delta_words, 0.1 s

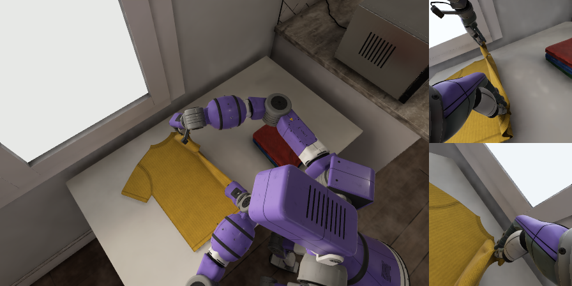R -138 983 614, 14 98 12, -83 5 55, 0, tips 14 39 125, 21 50 125, 2 47 125, -12 47 122. L 95 1051 368, 18 97 15, 70 -2 -71, 0, tips 14 -40 125, 22 -51 126, 5 -50 125, -12 -47 122. Base. Camera 1114, 0 87 50, 100 1 0

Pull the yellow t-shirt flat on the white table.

R right 16 up 6 away 13 tipnear 1 ccw 1 tipleft 1 open 1t505534484i498481491m502491495r500500500 L right 7 up 1 away 6 tipnear 1 ccw 2 tipleft 1t505464482i497522489m500509495r500499500
